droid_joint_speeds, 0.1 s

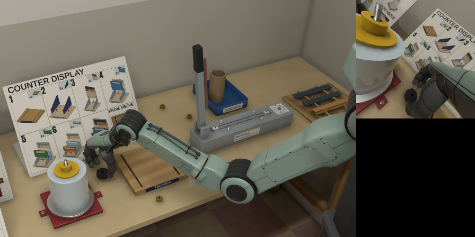R joints -65 35 77 -13 -78 20, 406 638 42, 0 -1 -100, 72 69 0, 56, tips 20 18 149, 31 94 150, 8 94 150, -14 48 80. Torso joints 574. Camera -740 520 1101, 80 -8 -60, -7 -100 4

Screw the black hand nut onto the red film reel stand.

[-0.01, -0.04, -0.10, -0.01, 0.14, 0.04, 0.51, 0.000, 0.000, 0.000, 0.000, 0.000, 0.000, 0.000, 0.000, 0.000, 0.000, 0.000, 0.000, 0.000]
